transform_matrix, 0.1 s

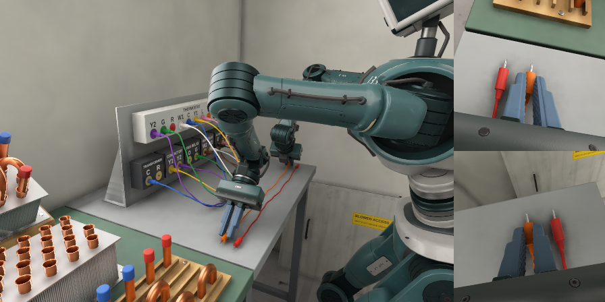R 381 -281 870, 1 -71 -71, -100 -2 1, 10. L 378 282 869, 1 71 -70, 100 -2 -1, 10. Base. Camera 118 815 1253, 42 -86 -30, -89 -45 2
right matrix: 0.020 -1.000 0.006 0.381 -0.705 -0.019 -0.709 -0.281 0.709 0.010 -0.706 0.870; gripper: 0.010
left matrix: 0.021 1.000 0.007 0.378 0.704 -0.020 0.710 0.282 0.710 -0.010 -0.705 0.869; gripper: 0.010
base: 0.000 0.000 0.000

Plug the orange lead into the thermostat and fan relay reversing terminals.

right matrix: 0.081 -0.994 0.069 0.381 -0.707 -0.106 -0.699 -0.276 0.703 0.008 -0.712 0.901; gripper: 0.000
left matrix: 0.076 0.995 0.063 0.378 0.700 -0.098 0.707 0.276 0.710 -0.010 -0.705 0.900; gripper: 0.000
